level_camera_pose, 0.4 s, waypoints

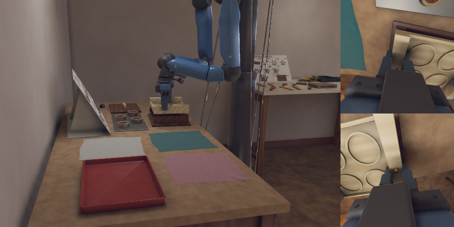R -8 363 1809, 0 100 0, -15 0 99, 26. L -27 364 1602, 0 100 0, -15 0 99, 26. Base. Camera 460, 0 24 97, 100 -1 0
R498591702500600500485500599026 L493591651500600500485500599026 B500500500

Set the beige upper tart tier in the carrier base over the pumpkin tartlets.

R498593702500600500485500599000 L493593651500600500485500599000
